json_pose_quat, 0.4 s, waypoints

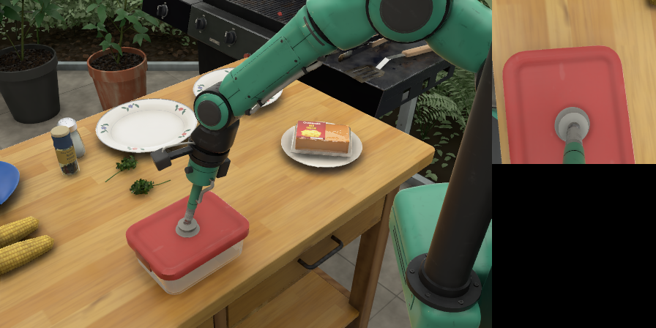R 176 558 69, -4 27 -96, 73 67 16, 40. Camera -497 395 733, 80 6 -60, 7 -100 0
{"arm": {"position": [0.176, 0.558, 0.069], "rotation": [0.072, -0.390, -0.910, -0.118], "gripper": 0.040}}

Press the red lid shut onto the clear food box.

{"arm": {"position": [0.180, 0.538, 0.145], "rotation": [0.109, -0.385, -0.899, -0.181]}}
